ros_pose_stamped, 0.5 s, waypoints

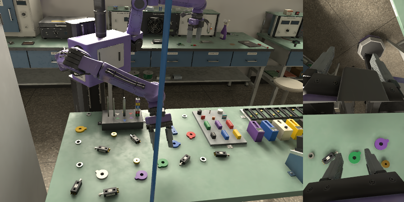R 718 -269 91, 51 -29 -81, -50 -87 0, 55. L 418 413 324, 0 0 -100, 0 -100 0, 94. Base. Camera 1098 -852 698, -53 68 -51, 77 63 5
right_pose: {position: {x: 0.7185, y: -0.2693, z: 0.0906}, orientation: {x: 0.920, y: -0.244, z: 0.296, w: 0.080}}
right_gripper: {position: 0.0550}
left_pose: {position: {x: 0.4176, y: 0.4130, z: 0.3243}, orientation: {x: -1.000, y: 0.000, z: 0.000, w: 0.000}}
left_gripper: {position: 0.0940}
base: {forward: 0.0000, left: 0.0000, turn_left: 0.000}

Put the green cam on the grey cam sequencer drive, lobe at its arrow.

right_pose: {position: {x: 0.7284, y: -0.2693, z: 0.0199}, orientation: {x: 0.899, y: -0.295, z: 0.309, w: 0.100}}
left_pose: {position: {x: 0.4174, y: 0.4126, z: 0.3246}, orientation: {x: -1.000, y: 0.000, z: 0.000, w: 0.000}}
